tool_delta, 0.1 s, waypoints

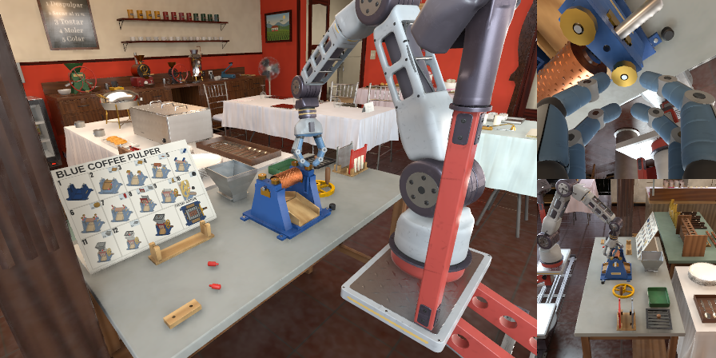R 130 361 1010, 4 97 -26, 99 0 15, 30, tips 18 -24 147, 18 22 147, -18 12 143, -18 -14 144. Base. Camera 550, -1 38 92, 100 3 0

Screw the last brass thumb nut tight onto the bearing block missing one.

R504511499477500414503t500500500i500502500m500511503r500491503 B500500500
